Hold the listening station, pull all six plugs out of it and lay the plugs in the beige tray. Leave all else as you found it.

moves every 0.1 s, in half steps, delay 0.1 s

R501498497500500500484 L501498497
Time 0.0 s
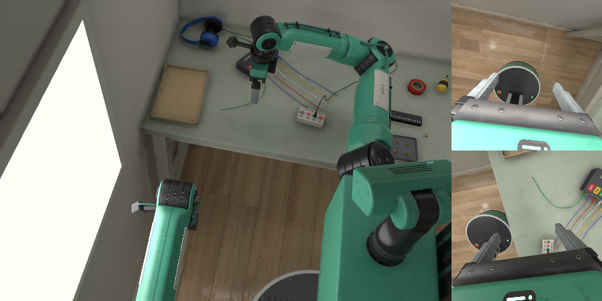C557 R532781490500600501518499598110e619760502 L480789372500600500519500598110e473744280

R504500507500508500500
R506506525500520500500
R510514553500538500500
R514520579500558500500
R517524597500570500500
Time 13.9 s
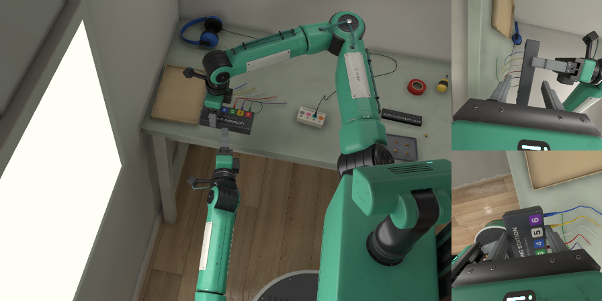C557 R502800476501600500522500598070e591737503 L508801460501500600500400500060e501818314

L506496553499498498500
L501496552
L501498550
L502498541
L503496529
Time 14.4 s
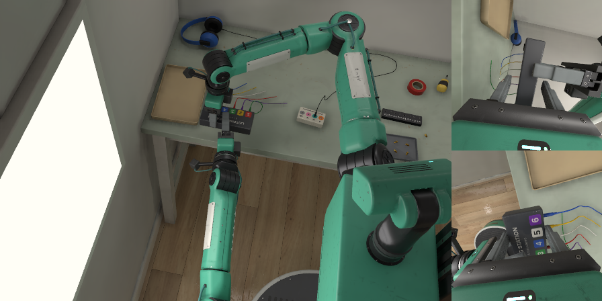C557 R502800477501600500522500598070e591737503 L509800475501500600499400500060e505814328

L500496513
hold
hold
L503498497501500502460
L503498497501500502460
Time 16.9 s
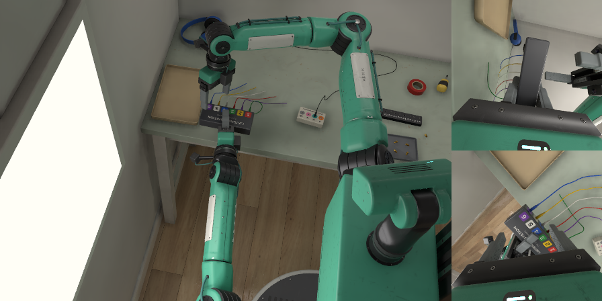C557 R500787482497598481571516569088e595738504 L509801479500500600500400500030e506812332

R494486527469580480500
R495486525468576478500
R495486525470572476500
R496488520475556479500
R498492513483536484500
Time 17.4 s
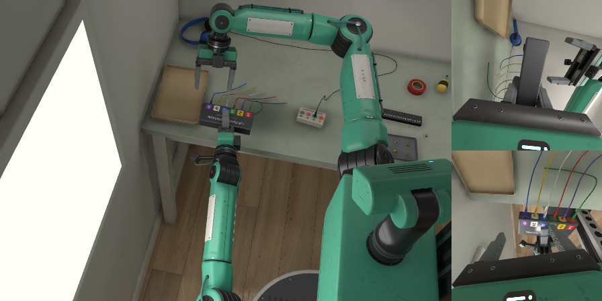C557 R498784491491590457600509497088e597740504 L509801479500500600500400500030e506812332

R500494506491518492500
hold
hold
hold
R503498497500500500500
R503502495500500500460
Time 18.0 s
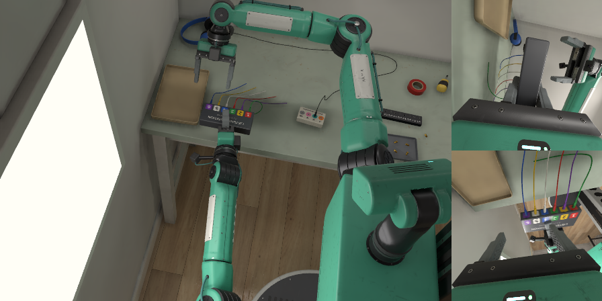C557 R498783493489586451598501480088e596740504 L509801479500500600500400500030e506812332

R503512495502500499460
R502524493502500499460
R501536491500500500460
R503544489500500500474
R501544489
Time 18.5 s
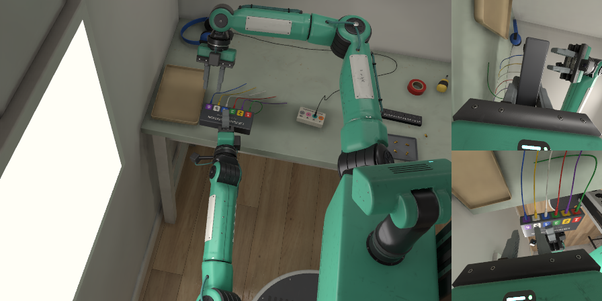C557 R498789492490587451598500480020e596741504 L509801479500500600500400500030e506812332

R501540491
R501532491
R501526491
R502520493
R503514495
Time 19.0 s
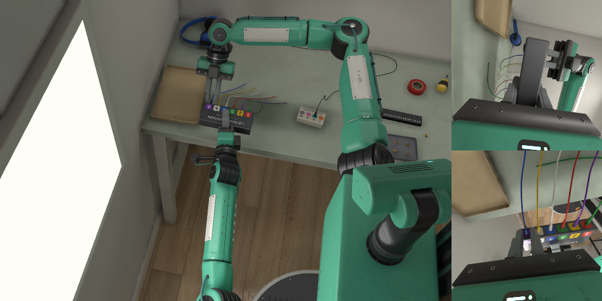C557 R498800490490587451598500480015e596742504 L509801479500500600500400500030e506812332

hold
hold
hold
R501498497502502499485
hold
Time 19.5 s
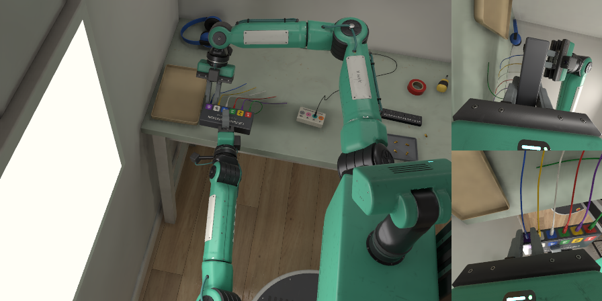C557 R498802490490587451598500479015e596743504 L509801479500500600500400500030e506812332

R501496497500500500500
hold
R502496499
R504498505
R505498515
R508498525e496506501
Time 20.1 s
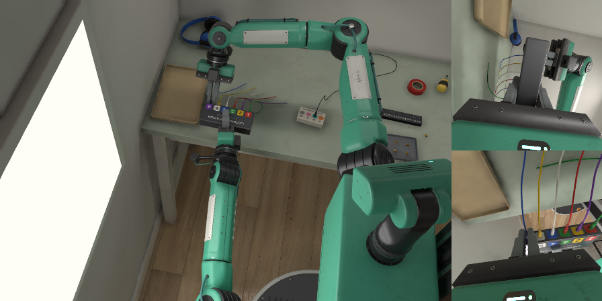C557 R498802490490587451598500479005e596743504 L509801479501500600500400500030e506812332

R508498531e498506501
R509498529
R507496517
R504496507
hold
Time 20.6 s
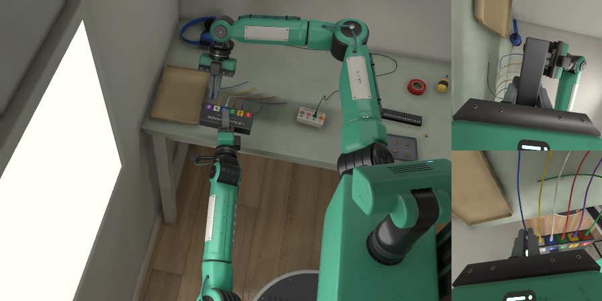C557 R499802497489587451598500479005e596744504 L509801479500500600500400500030e506812332

hold
hold
hold
R495498512502510499500
R485500532503524497500
R473504554505540496500
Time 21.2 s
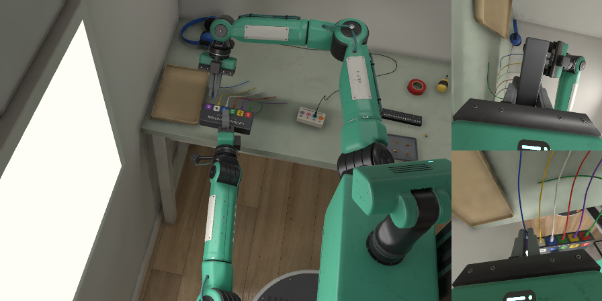C557 R498802498488587452597500476005e596744504 L509801479500500600500400500030e506812332

R463512570508552498500
R457522572508558498500
R455530566506562500500
R454532562503562503500
R456536560499562504500
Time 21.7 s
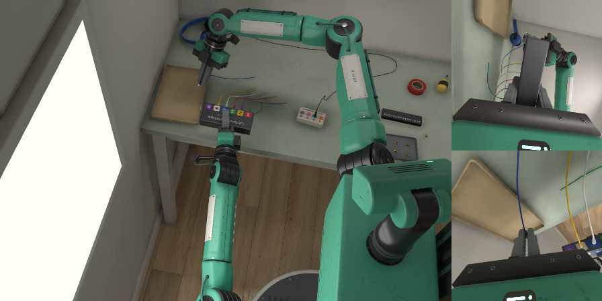C557 R488807516471589466575499433005e591741504 L509801479500500600500400500030e506812332

R458542559498558507500
R460546554498552507500
R473550540500536506500
R482550524501518504500
R495540512501508502500
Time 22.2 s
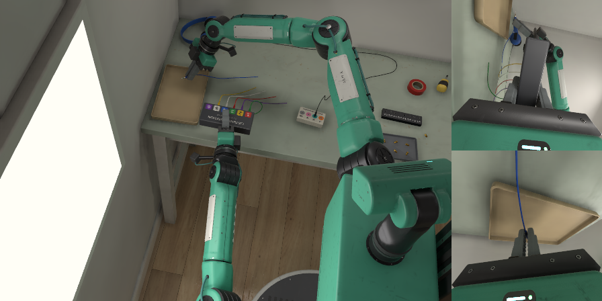C557 R477820532454587482535500406005e583742503 L509801479500500600500400500030e506812332

R501524502
R503508497
hold
hold
hold
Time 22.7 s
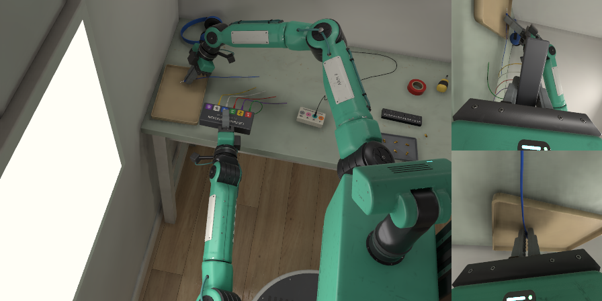C557 R476827533453587484532500405005e580744503 L509801479500500600500400500030e506812332

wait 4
R503496497500500500510
hold
hold
hold
R501488497
